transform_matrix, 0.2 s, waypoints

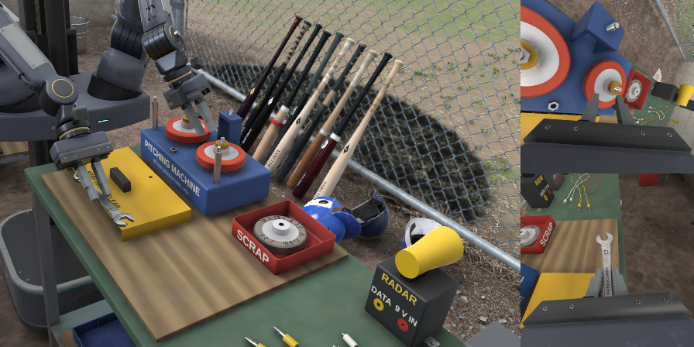R 675 -119 128, 74 11 -66, 14 -99 0, 17. L 580 174 182, 48 32 -82, 77 31 57, 30. Base. Camera 1578 -410 736, -69 53 -50, 55 83 11
right matrix: 0.654 0.144 0.743 0.675 0.095 -0.990 0.109 -0.119 0.751 -0.001 -0.661 0.128; gripper: 0.017
left matrix: -0.430 0.766 0.478 0.580 0.898 0.306 0.317 0.174 0.096 0.565 -0.819 0.182; gripper: 0.030
base: 0.000 0.000 0.000

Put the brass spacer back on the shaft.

right matrix: 0.653 0.144 0.743 0.675 0.095 -0.990 0.108 -0.120 0.751 -0.001 -0.660 0.128; gripper: 0.000
left matrix: -0.717 0.564 0.409 0.572 0.687 0.673 0.275 0.168 -0.120 0.478 -0.870 0.179
